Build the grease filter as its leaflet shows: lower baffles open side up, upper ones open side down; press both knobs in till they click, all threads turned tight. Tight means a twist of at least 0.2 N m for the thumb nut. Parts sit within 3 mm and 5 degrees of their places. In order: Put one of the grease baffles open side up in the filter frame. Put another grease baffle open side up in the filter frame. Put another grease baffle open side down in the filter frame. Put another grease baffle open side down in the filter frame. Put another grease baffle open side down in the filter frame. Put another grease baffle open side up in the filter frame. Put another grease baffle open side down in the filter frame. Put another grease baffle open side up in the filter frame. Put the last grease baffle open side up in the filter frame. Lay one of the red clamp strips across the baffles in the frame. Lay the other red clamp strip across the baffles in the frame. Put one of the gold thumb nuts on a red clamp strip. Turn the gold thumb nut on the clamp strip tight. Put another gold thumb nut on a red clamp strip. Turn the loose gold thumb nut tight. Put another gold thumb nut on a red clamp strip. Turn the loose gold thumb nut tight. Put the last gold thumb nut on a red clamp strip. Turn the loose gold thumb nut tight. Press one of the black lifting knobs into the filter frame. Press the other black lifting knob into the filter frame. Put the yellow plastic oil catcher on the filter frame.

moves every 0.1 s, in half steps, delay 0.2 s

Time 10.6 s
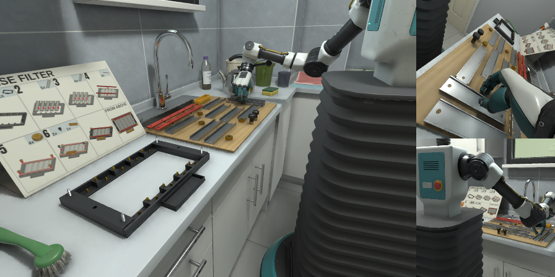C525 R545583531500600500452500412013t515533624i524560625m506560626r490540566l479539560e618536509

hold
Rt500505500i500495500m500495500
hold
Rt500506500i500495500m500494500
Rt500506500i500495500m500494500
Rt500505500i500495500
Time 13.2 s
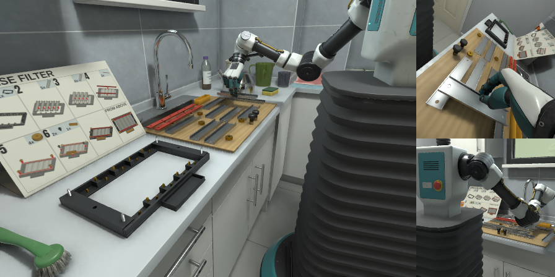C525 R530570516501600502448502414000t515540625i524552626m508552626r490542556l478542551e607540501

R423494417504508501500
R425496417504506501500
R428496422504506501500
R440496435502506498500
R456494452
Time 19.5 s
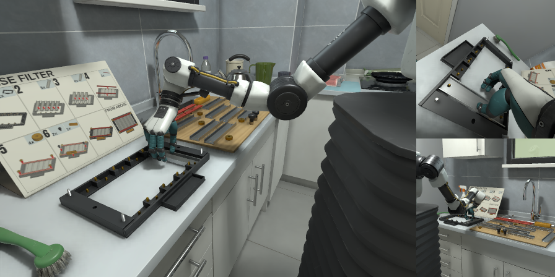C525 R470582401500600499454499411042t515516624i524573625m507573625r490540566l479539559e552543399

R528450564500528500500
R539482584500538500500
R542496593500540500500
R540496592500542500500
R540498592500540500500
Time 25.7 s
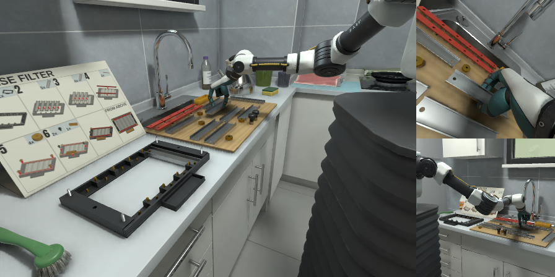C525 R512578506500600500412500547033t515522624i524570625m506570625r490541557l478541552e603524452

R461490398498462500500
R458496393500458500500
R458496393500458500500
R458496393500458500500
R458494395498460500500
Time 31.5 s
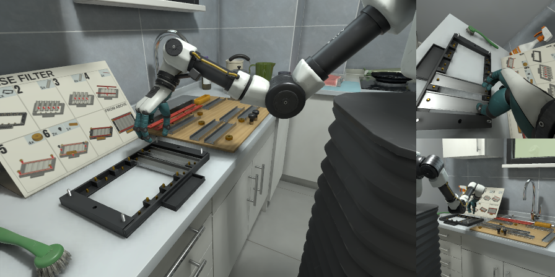C525 R463570406500600500425500434041t515519624i523575625m506575625r490541565l478539559e551541398

R491496549502540500500
R493496550502540500500
R493496550500540500500
R493496552500540500500
R493496552502540500500
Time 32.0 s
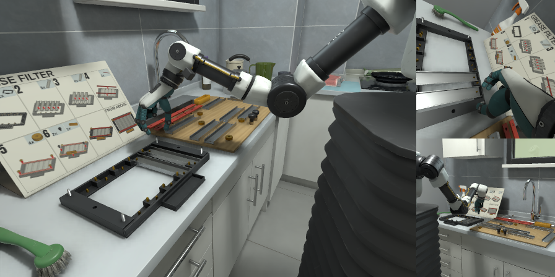C525 R461570419500600500407500462041t515519624i523575625m506575625r490540566l479539560e553542402

R493496552502540500500
R493496550502542502500
R491496549502542502500
R494498548502540500500
R494496548500538500500
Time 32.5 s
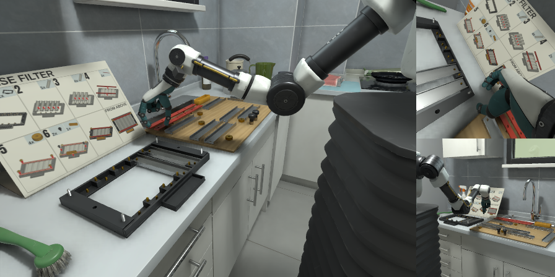C525 R459570431500600500400500496041t515519624i523575625m506575625r490540566l479539560e554542405

R495496538500530500500
R496496528502522500500
R498496514502512500500
hold
hold
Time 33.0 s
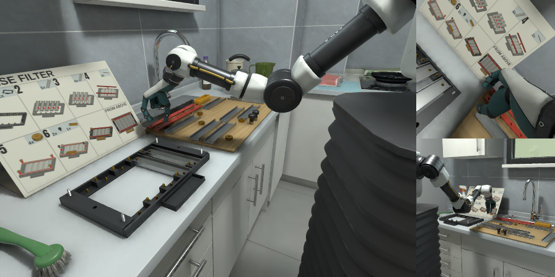C525 R457570441500600500402500521041t515519624i523575625m506575625r490540566l479539560e552540406

hold
B500498499
B500492495
B500483489
B500473482
B499464477
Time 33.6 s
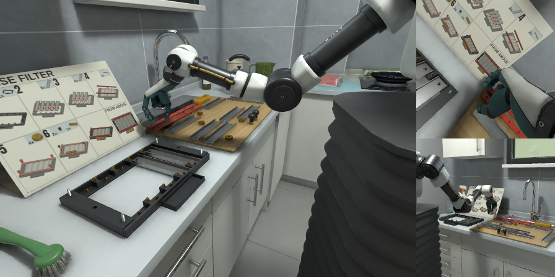C525 R458570444500600501403500523041t515519624i523575625m506575625r490540566l479539560e552540408

B499457472
B499451468
B499448466
B498446465
B498447465
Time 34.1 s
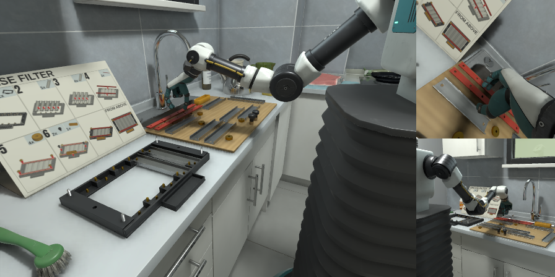C525 R473570479500600500405500532041t515519624i523575625m506575625r490540566l479539560e562540431

B499447465
B499451468
B499456471
B499463476
B500469480
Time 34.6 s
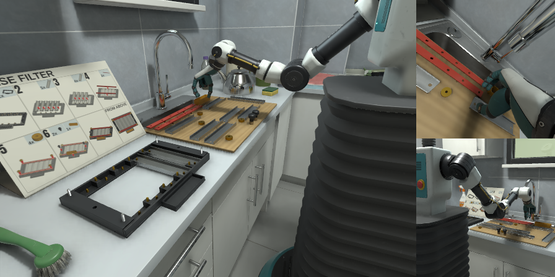C525 R497570520500600500410500543041t515519624i523575625m506575625r490540566l479539560e580540462

B500479486
B500489492
hold
hold
hold
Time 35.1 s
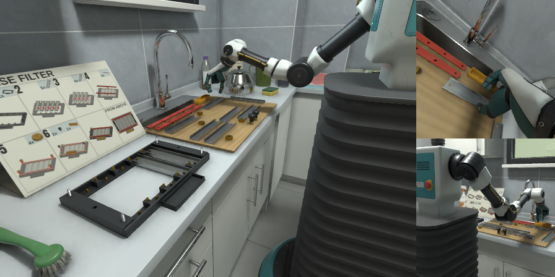C525 R509570537500600500412500548041t515519624i523575625m506575625r490540566l479539560e590540476

hold
hold
hold
hold
hold
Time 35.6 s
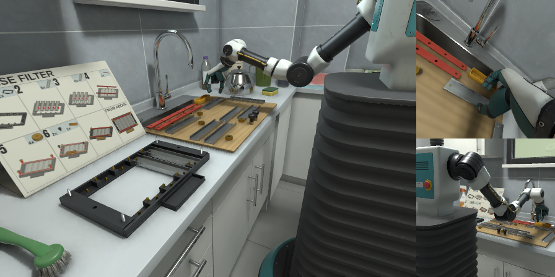C525 R509570537500600500412500548041t515519624i523575625m506575625r490540566l479539560e591540477

hold
hold
hold
R502518500t500499500i500501500m500501500
R502540502
R502556500500498500500m500501500
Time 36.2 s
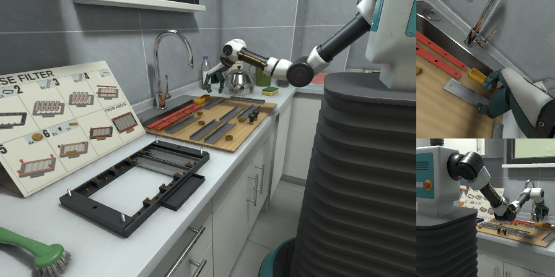C525 R509570536500600500412500548041t515519624i523575625m506575625r490540566l479539560e591540476

R500554500t500499500
R500544498
R500532498
R501516496
hold
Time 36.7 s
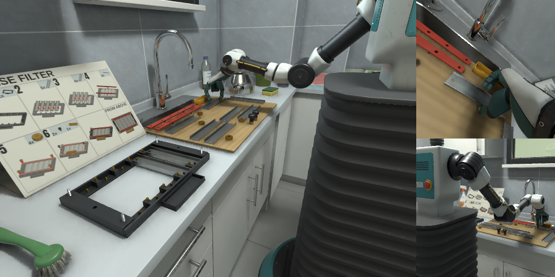C525 R509582537500600500412500547043t515518624i523576625m506576625r490540566l479539560e591541476

hold
hold
Rt500505500i500496500m500495500
hold
Rm500495500
Rt500504500i500496500m500495500
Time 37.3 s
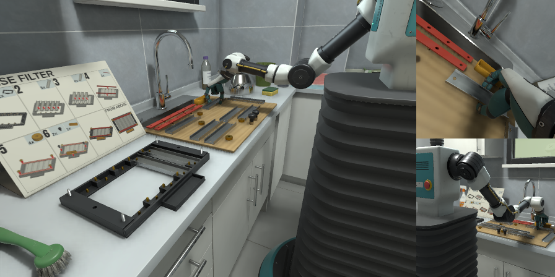C525 R509584537500600500412500547042t515518624i523575625m506575625r490540566l479539560e591541475

Rt500499500m500500499
Rt500501500i500501500m500499499
Rt500508499i500499500m500496499r500500499l500500499
Rt501515497i500496499m500493498r500500497l500500497
Rt501518496i499493499m499491498
Rm499491497r500500497
Ri499492498m499490497r500500497l501501498
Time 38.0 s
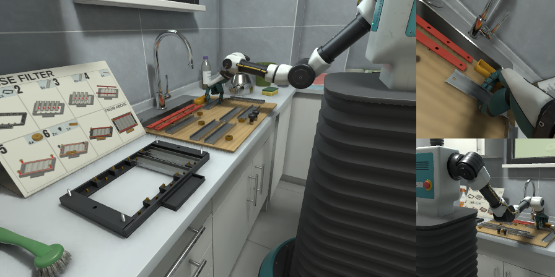C525 R509584537500600500412500547034t515522624i524572625m507571625r490540565l479539558e591541475

R502496498l501501498
Rm500490497r500500497l501501498
Rt501517496r500501497l500500498
R500486498
R500468498r500501497l500500498
R500444498
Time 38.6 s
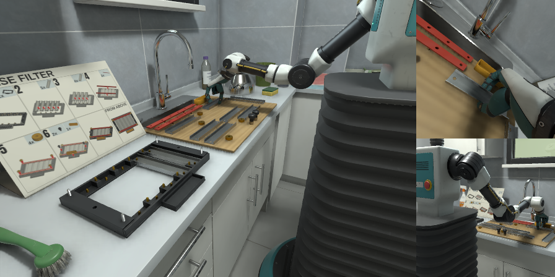C525 R509584537500600500412500547033t515523624i523571625m506570625r490540559l479540554e592541475

R505422497500496500500
R513426496500486500500r500501499l500501499
R521448493500474500500
R529478492500466500500
R532492490500462500500r500502499l500501499
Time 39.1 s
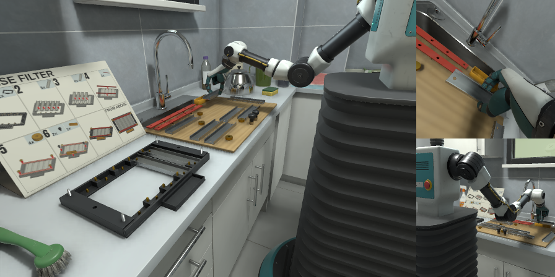C525 R510571537500600501410500543033t515523624i523571625m506570625r490541557l478541552e592540477

R531496492500460500500
R531496492498460500500
R531496492498462500500
R530496490500462500500
R527496492500468500500
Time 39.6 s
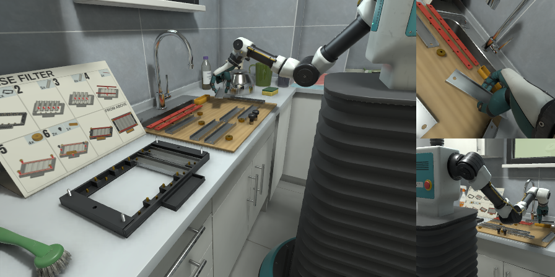C525 R517570535500600500401500512033t515523624i523571625m506570625r490543556l478542551e599541483

R521494493500474500500
R515496496498484500500
R506496497
hold
hold
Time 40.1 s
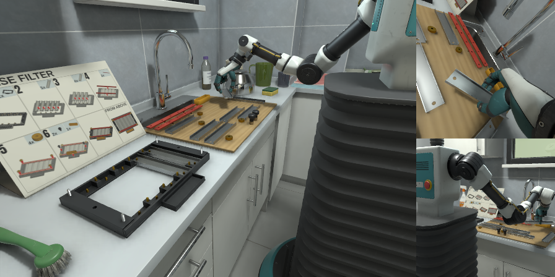C525 R522570534500600500400500491033t515523624i523571625m506570625r490543556l478542551e604540488

B500500502
B499501509
B499502519
B498503530
B498504539
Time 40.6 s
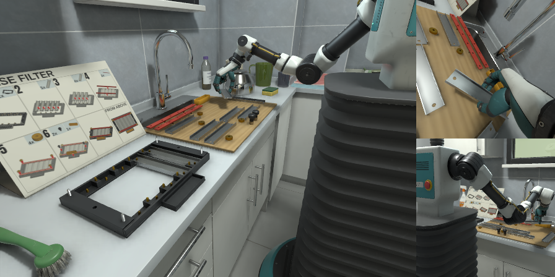C525 R520570532500600500401500489033t515523624i523571625m506570625r490543556l478542551e604539488

B497505548
B497506557
B496506565
B495507571
B495507576
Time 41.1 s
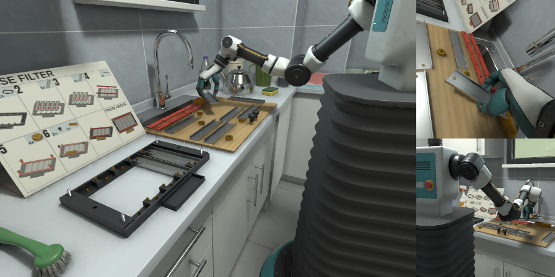C525 R499570511500600500404500472033t515523624i523571625m506570625r490543556l478542551e590539482

B495508581
B495508583
B494508584
B494508584
B495508581
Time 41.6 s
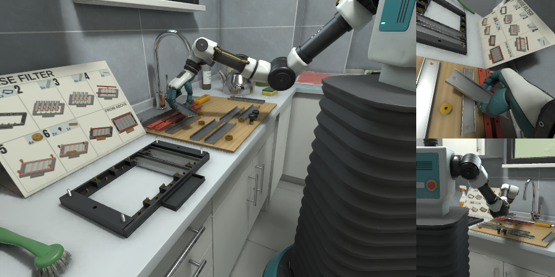C525 R472570468500600500416500446033t515523624i523571625m506570625r490543556l478542551e568539467

B495508580
B495507576
B496507570
B496506564
B496506557
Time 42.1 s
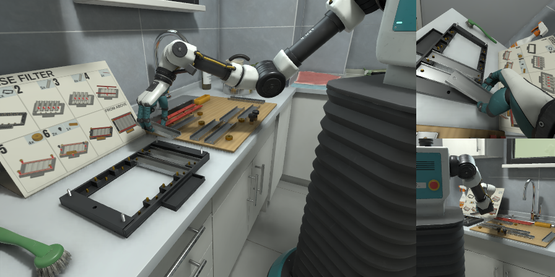C525 R459570419500600500434500425033t515523624i523571625m506570625r490543556l478542551e551539444

B497505549
B498504539
B498503528
B499502519
hold
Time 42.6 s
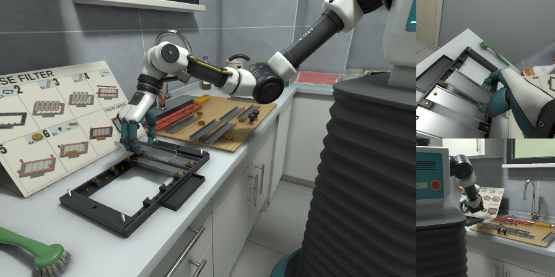C525 R458570386500600500449500414033t515523624i523571625m506570625r490543556l478542551e544539427

hold
hold
hold
hold
R505518493502498502500
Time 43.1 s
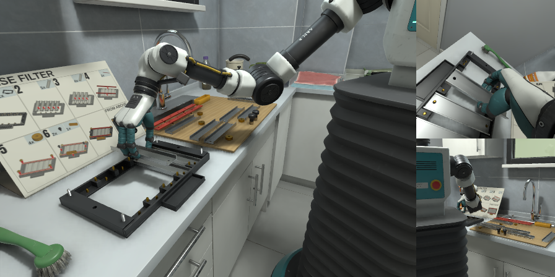C525 R458570383500600500451500413033t515523624i523571625m506570625r490543556l478542551e543539424

R506542487
R506560485502496502500
R504558488
R505544493
R505530497
R502518500
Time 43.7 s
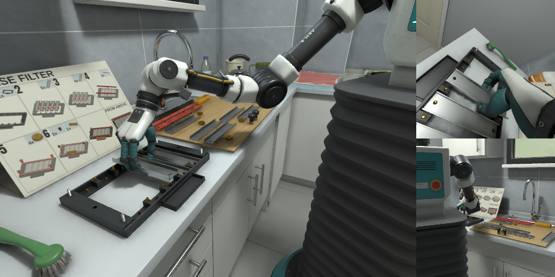C525 R458580380499600501453500412033t515523624i523571625m506570625r490543556l478542551e545541421

R502516500
R502508500
hold
hold
Rt501513497i500495499m500492497
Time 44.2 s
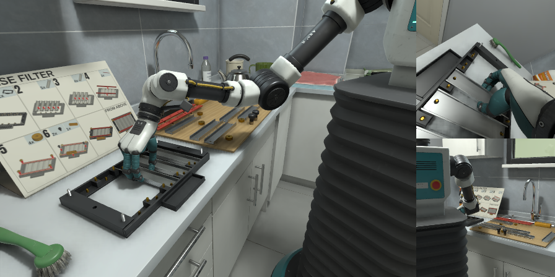C525 R458586380499600501453500412033t515523624i523571625m506570625r490543556l478542551e545542420

Rt500504499i500498500m500497499
Rt500499500i500501500m500501500
Rt500497500i500503500m500503500
Rt500497500i500503500m500503500
hold
R504492499m500502500r500499501l500499501
R504474499
R504448501
R505420505500494502500r500500503l501498503
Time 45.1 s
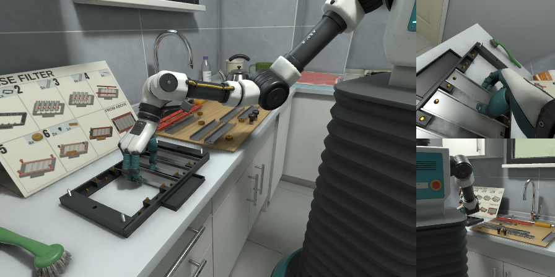C525 R459586380499600501453500412040t515519624i524574625m506574625r490543556l478542551e546542420

R510408514500488500500i500501500r500499504l501498503
R521430527500476500500r500497504l501499505
R531464539500466498500r500498506l501499504
R536492547500458498500l500500504
R536496547500458498500l500500502
